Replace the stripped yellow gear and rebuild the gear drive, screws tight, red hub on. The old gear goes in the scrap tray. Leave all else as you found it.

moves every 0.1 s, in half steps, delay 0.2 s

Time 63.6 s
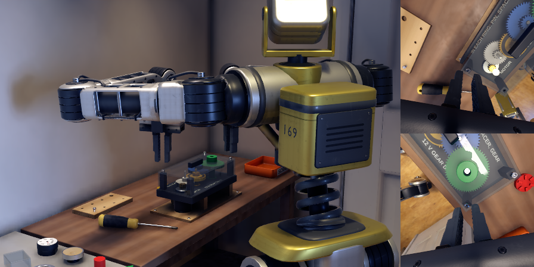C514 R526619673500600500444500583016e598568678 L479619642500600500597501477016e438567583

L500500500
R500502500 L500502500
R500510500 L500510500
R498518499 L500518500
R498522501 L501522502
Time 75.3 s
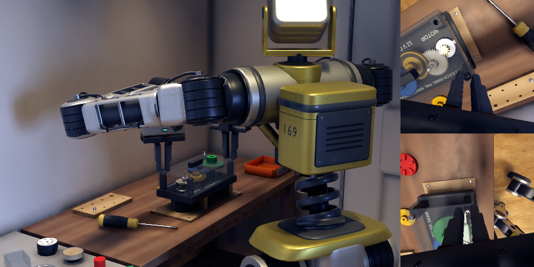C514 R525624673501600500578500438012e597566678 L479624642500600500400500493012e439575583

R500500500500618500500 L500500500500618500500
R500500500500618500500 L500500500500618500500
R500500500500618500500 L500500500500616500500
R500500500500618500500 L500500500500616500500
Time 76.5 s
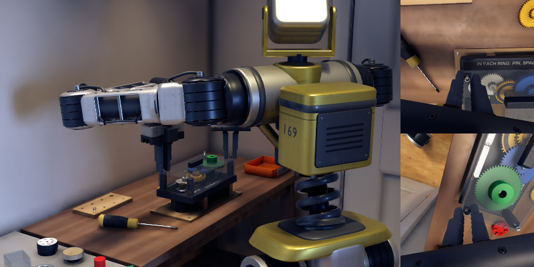C514 R526624673500600500403500523012e598569678 L479624642500600500587500550012e438570583

R500500500500610500487 L500500500500610500487
R500500500500568500500 L500500500500568500500
L500500500500524500500
hold
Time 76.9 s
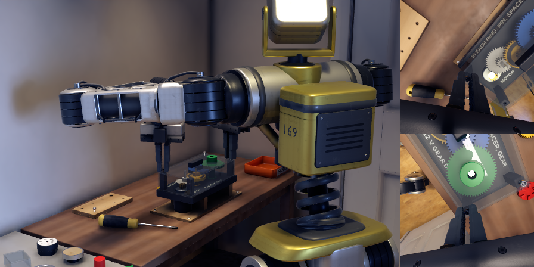C514 R526624673500600500443500582008e598570678 L479624642500600500598500479008e438569583

R500500500500492500500 L500500500500492500500
R500500500500450500500 L500500500500450500500
R500500500500406500500 L500500500500404500500
R500500500500386500500 L500500500500386500500
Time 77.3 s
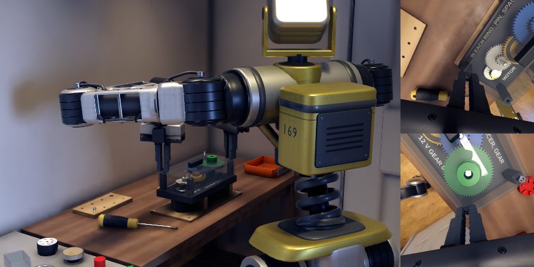C514 R526624673500600500432500573008e598570678 L479624642500600500600500493007e438569583

R500500500500382500500 L500500500500384500500
R500500500500382500500 L500500500500382500500e500500500
R500500500500384500500 L500500500500382500500
R500500500500382500500 L500500500500382500500
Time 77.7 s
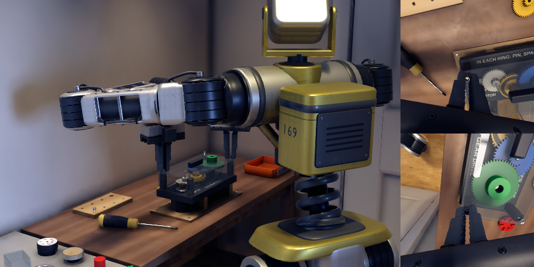C514 R526624673500600500400500494008e598569678 L479624642500600500569500572007e438570583

R500500500500382500500 L500500500500382500500
R500500500500382500500 L500500500500382500500
R500500500500382500500 L500500500500382500500
R500500500500382500500 L500500500500382500500
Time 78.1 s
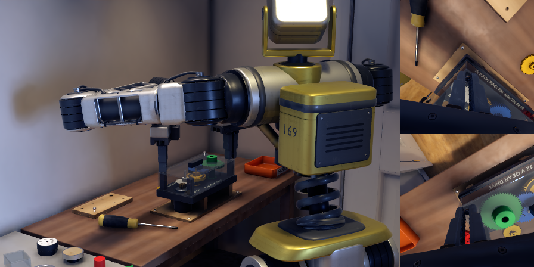C514 R526624673500600500442500418008e598568678 L479624642500600500487500599007e438572583

R500500500500382500500 L500500500500382500500
R500500500500382500500 L500500500500382500500
R500500500500382500500e498490501 L500500500500382500500
R500500500500382500500 L500500500500382500500
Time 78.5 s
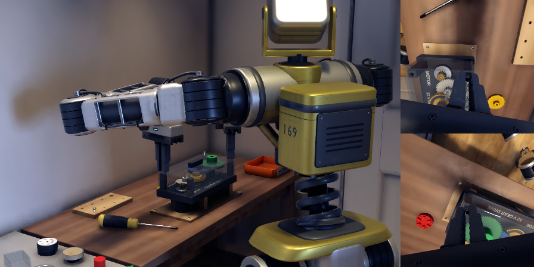C514 R526624673500600500528500404008e597567678 L479624642500600500414500551007e439574583

R500500500500382500500 L500500500500382500500
R500500500500382500500 L500500500500382500500e500502500
R500500500500382500500 L500500500500382500500
R500500500500382500500 L500500500500382500500
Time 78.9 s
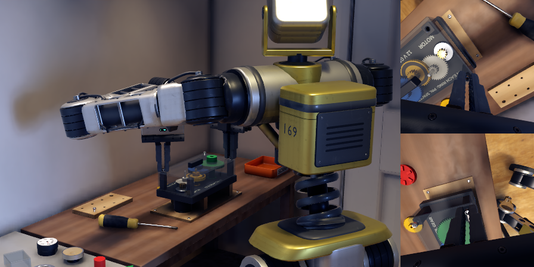C514 R526624673500600500593500462008e597565678 L479624642500600500406500465007e439575583

R500500500500382500500 L500500500500382500500
R500500500500382500500 L500500500500382500500
R500500500500382500500 L500500500500382500500
R500500500500384500500 L500500500500384500500
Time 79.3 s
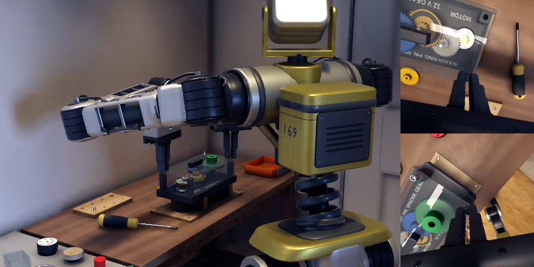C514 R526624673500600500587500549008e597565679 L479624642500600500469500405007e439577583

R500500500500392500500 L500500500500392500500
R500500500500432500500 L500500500500432500500
R500500500500476500500 L500500500500476500500
hold
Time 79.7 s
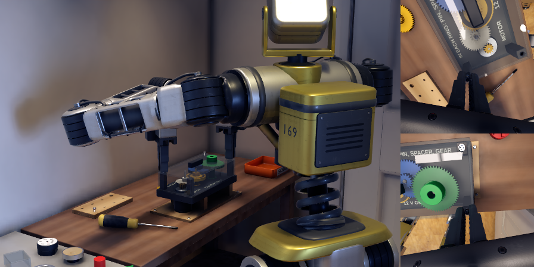C514 R526624673500600500532500595008e597564679 L479624642500600500540500409007e440580583

hold
R500500500500500500510 L500500500500500500510
R500500500500500500505 L500500500500500500505
hold
hold
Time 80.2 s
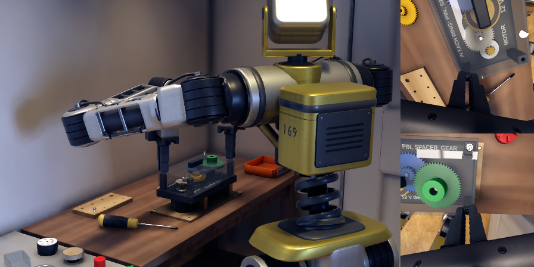C514 R526624673500600500531500595017e597564679 L479624642500600500542500409017e440580583

R500500500500508500500 L500500500500508500500
R500500500500550500500e500496500 L500500500500550500500
R500500500500594500500 L500500500500594500500
R500500500500614500500 L498500501500614500500
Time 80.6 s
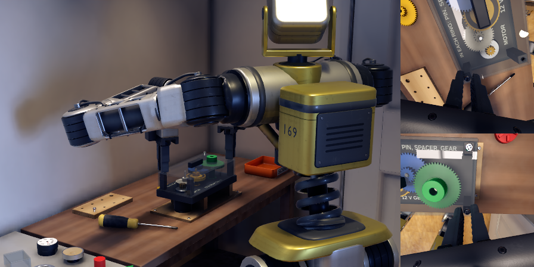C514 R526624673500600500538500593013e597564679 L480624642500600500535500406012e440579583

R500502500500618500500 L500502500500618500500
R500502500500618500500 L500500500500618500500
R500500500500618500500 L500500500500618500500
R498500501500618500500e500500500 L500500500500618500500
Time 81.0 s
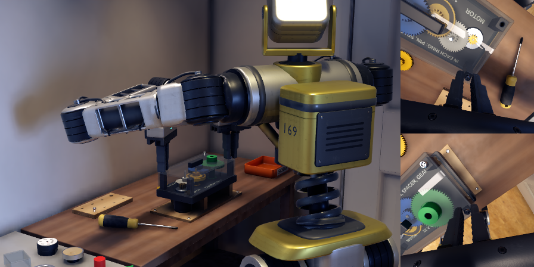C514 R526624673500600500595500532013e597565678 L479624642500600500452500412012e439577583

R500500500500618500500 L500500500500618500500
R500500500500616500500 L500500500500616500500
R500500500500616500500 L500500500500616500500
R500500500500618500500 L500500500500618500500e496484499
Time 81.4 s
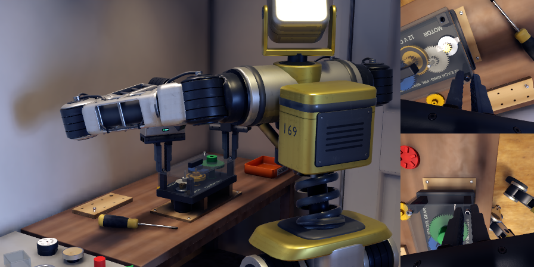C514 R526624673501600500584500446013e597566678 L479624642500600500402500482012e439575583

R500500500500618500500 L500500500500618500500
R500500500500618500500 L500500500500618500500
R500500500500618500500 L500500500500618500500
R500500500502618499500e500500500 L500500500500618500500
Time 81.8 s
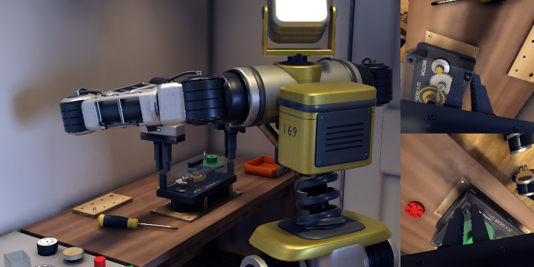C514 R525624673500600499511499401013e597567678 L479624642500600500424500565012e439573583

R500500500502618499500 L500500500500618500500
R499500498500618500500 L500500500500618500500
R500500500500618500500 L500500500500618500500
R500500500500618500500 L500500500500618500500
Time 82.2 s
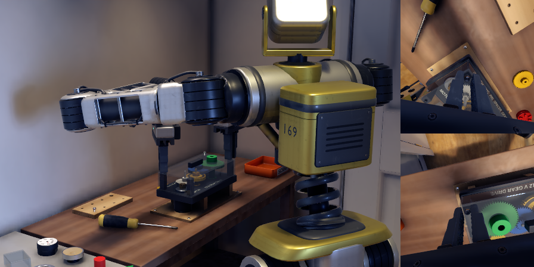C514 R525624673500600500429500430013e597568678 L479624642500600500504500600012e438571583

R500500500500618500500 L500500500498618501500
R500500500500618500500 L500500500498618501500
R500500500500618500500e500500500 L500500500500618500500
R500500500500618500500 L500500500500618500500
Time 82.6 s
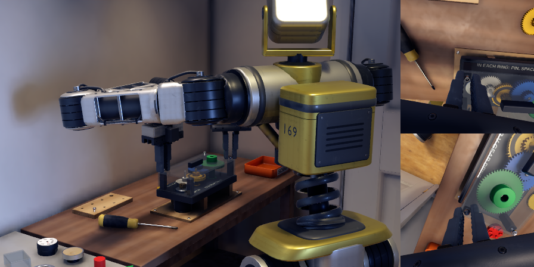C514 R525624673500600500401500512013e598570678 L479624642500600500581500559012e438570583

R500500500500610500487 L500500500500610500487
R500500500500568500500 L500500500500568500500
R500500500
L500500500
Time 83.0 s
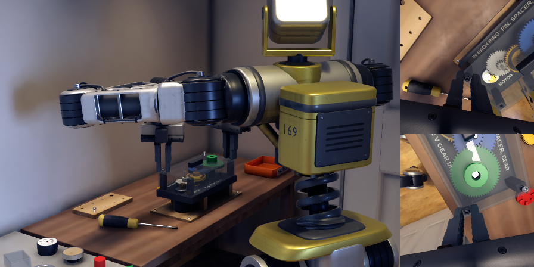C514 R526624673500600500441500581008e598570678 L479624642500600500598500481008e438569583

R500500500500492500500 L500500500500492500500
R500500500500450500500 L500500500500450500500
R500500500500406500500 L500500500500406500500e501496502
R500500500500386500500 L500500500500386500500
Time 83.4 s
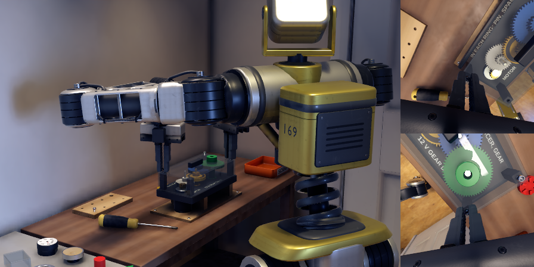C514 R526624673500600500438500579008e598570678 L479624642500600500599500484008e438569583

R500500500500384500500 L500500500500382500500
R500500500500382500500 L500500500500382500500
R500500500500382500500 L500500500500382500500
R500500500500382500500 L500500500500382500500
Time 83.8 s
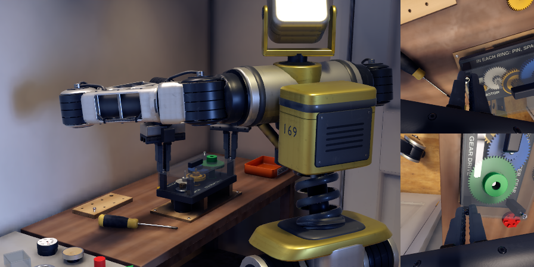C514 R526624673500600500400500505008e598569678 L479624642500600500577500564008e438570583

R500500500500382500500 L500500500500382500500
R500500500500382500500 L500500500500382500500
R500500500500382500500 L500500500500382500500
R498500501500382500500 L500500500500384500500
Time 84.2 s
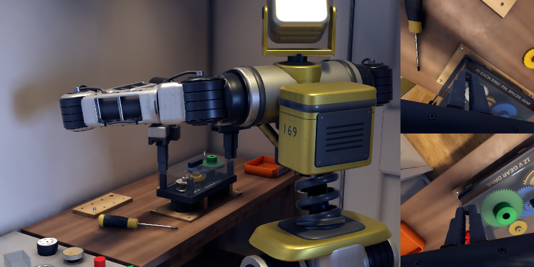C514 R526624673500600500434500425008e598568678 L479624642500600499497501600008e438572583

R498500501500382500500 L500500500500384500500
R500500500500382500500 L500500500500382500500e500500500
R500500500500382500500 L500500500500382500500
R500500500500382500500 L500500500500382500500
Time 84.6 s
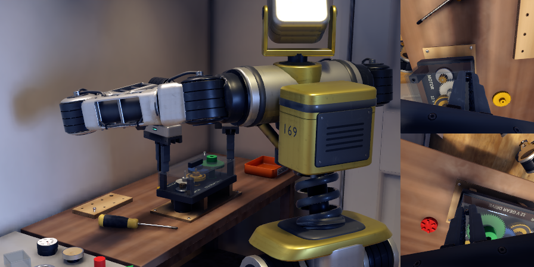C514 R526624673500600500517500401008e597567678 L479624642500600500421501561008e439573583

R500500500500382500500 L500500500500382500500
R500500500500382500500e498490501 L500500500500382500500
R500500500500382500500 L500500500500382500500
R500500500500382500500 L500500500500382500500
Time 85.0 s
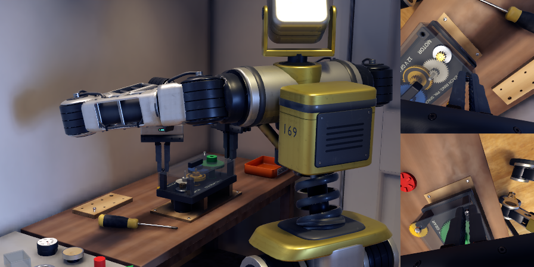C514 R526624673500600500588500452008e597565678 L479624642500600500403500476008e439575583

R500500500500382500500 L500500500500382500500
R500500500500382500500 L500500500500382500500
R500500500500382500500 L500500500500382500500
R500500500500384500500 L500500500500382500500
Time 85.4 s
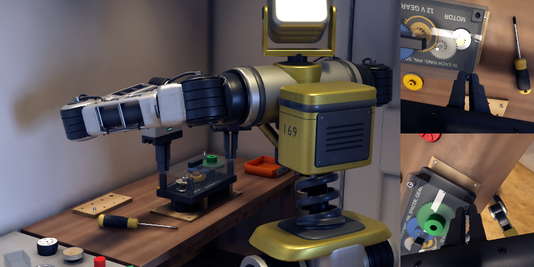C514 R526624673500600501592500539008e597564679 L479624642500600500458500409007e439577582

R500500500500392500500 L500500500500390500500
R500500500500432500500 L500500500500432500500
R500500500500476500500
L500500500500496500500
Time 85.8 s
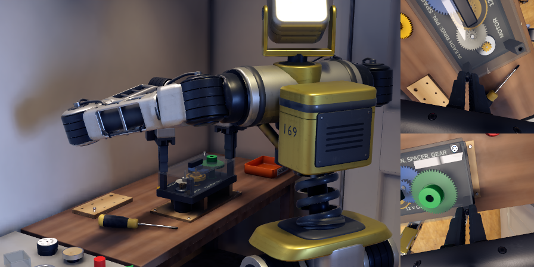C514 R526624673500600500535500594008e598564679 L479624642500600500538500408008e440580583

hold
hold
R500500500500500500510 L500500500500500500510
R500500500500500500505 L500500500500500500505
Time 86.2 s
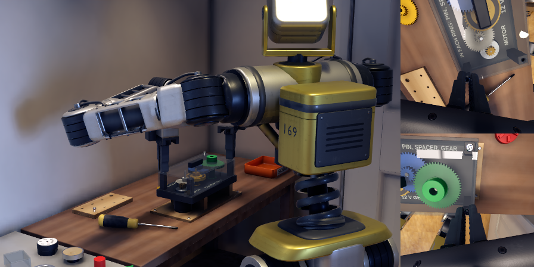C514 R526624673500600500531500595008e598564679 L479624642500600500543500410008e440580583

hold
hold
L500500500500510500500
L500500500500550500500
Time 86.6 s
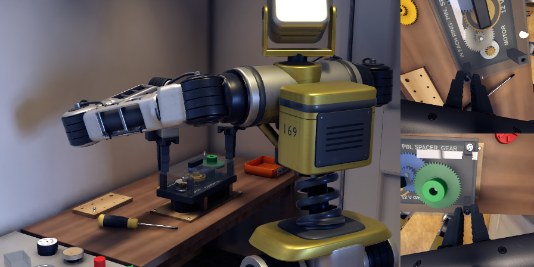C514 R526624673500600500531500595013e598564679 L479624642500600500543500410013e440580583

L500500500500594500500
L498500501500614500500e496482501
L498500501500618500500
L500500500500618500500
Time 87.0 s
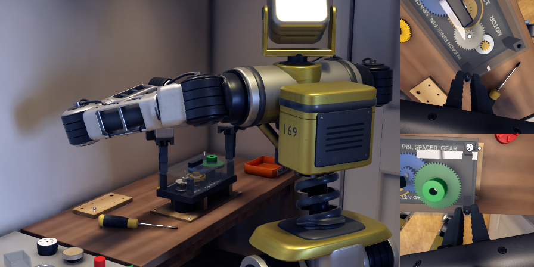C514 R526624673500600500531500595013e598564679 L479624642500600500495500400013e439577583

L500500500500618500500
L500502500500618500500
L500502500500618500500
L500500500500618500500
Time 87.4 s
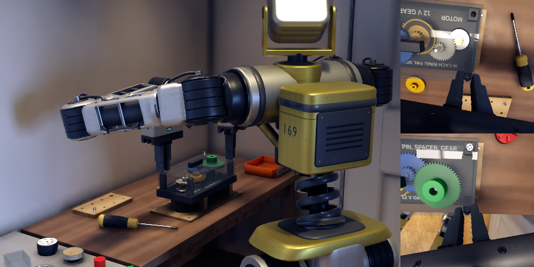C514 R526624673500600500531500595013e598564679 L479624642500600500419500441013e439575583

L500500500500616500500
L500500500500616500500
L500500500500618500500
L500500500500618500500
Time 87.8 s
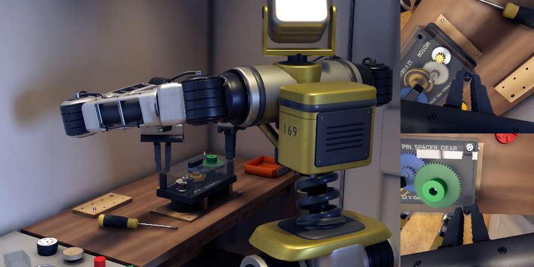C514 R526624673500600500531500595013e598564679 L479624642500600500403500526013e439574583

L500500500500618500500
L500500500500618500500
L500500500500618500500e499486502
L500500500500618500500
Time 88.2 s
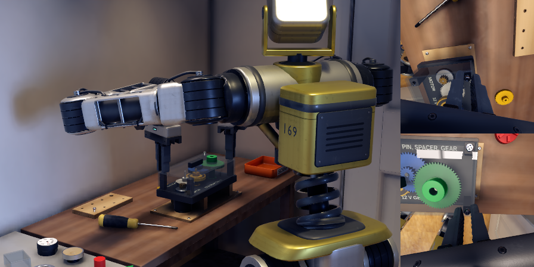C514 R526624673500600500531500595013e598564679 L479624642500600500460500592012e439572583

L500500500500618500500
L500500500500618500500
L500500500500618500500
L500500500500618500500
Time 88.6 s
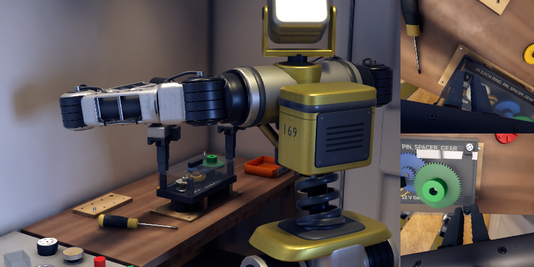C514 R526624673500600500531500595013e598564679 L479624642500600500547500588013e438570583

L500500500500618500500
L500500500498618501500
L500500500498610501487
L500500500500568500500
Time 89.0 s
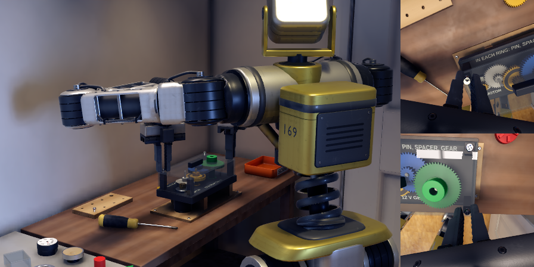C514 R526624673500600500531500595013e598564679 L479624642500600500598500518013e438569583

hold
hold
L500500500500492500500
L500500500500450500500
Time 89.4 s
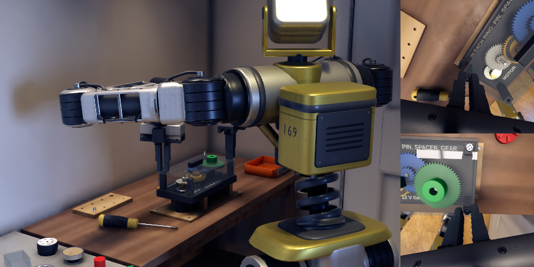C514 R526624673500600500531500595013e598564679 L479624642500600500597500477008e438569583

L500500500500406500500e500498500
L500500500500386500500
L500500500500382500500
L500500500500382500500
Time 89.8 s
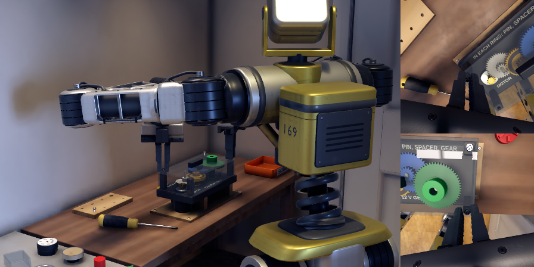C514 R526624673500600500531500595013e598564679 L479624642500600500597500525008e438569583

L500500500500384500500
L500500500500384500500
L500500500500382500500
L500500500500382500500
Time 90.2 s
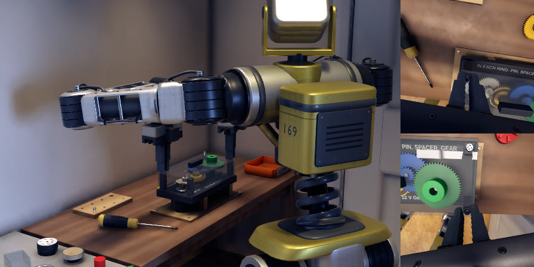C514 R526624673500600500531500595013e598564679 L479624642500600500542500591008e438571583

L500500500500382500500
L500500500500382500500e500502500
L500500500500382500500
L500500500500382500500
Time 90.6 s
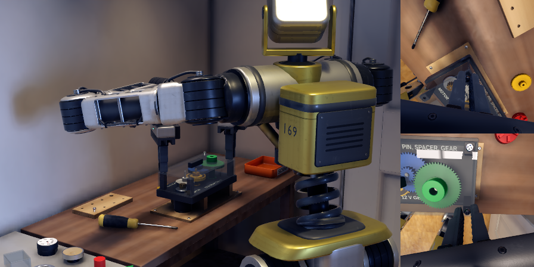C514 R526624673500600500531500595013e598564679 L479624642500600500455500589008e438572583

L500500500500382500500
L500500500500382500500
L500500500500382500500
L500500500500382500500
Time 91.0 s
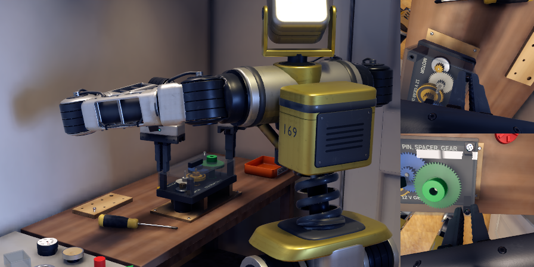C514 R526624673500600500531500595013e598564679 L479624642500600500402500520008e439574583

L500500500500382500500
L500500500500382500500
L500500500500382500500e500500500
L500498500500382500500
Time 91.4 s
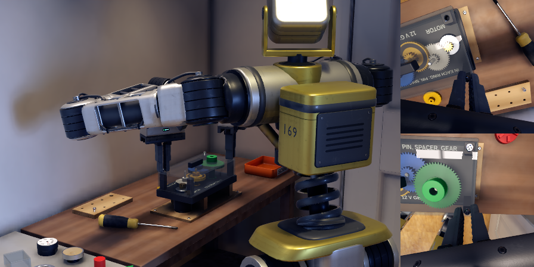C514 R526624673500600500531500595013e598564679 L479624642500600500423500436008e439577582

L500498500500382500500
L500498500500382500500
L500496500500390500500
L500498500500432500500
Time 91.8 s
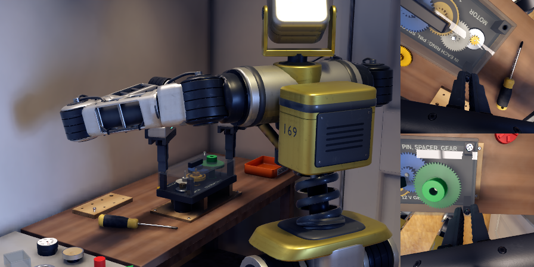C514 R526624673500600500531500595013e598564679 L479624642500600501502501400008e439578582

hold
hold
hold
R501484504 L500486500
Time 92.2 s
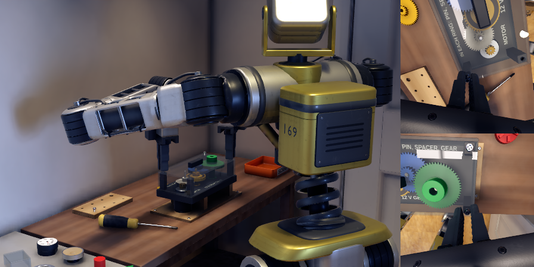C514 R526624673500600500531500595013e598564679 L479624642500600501542501409008e440578583

R503468512500504500500 L498470501500502500500
R512468536500524500500 L487466499499522498500
R521476565500546500533 L475472500500546500500
R528480590500564500500 L459490501500572500500
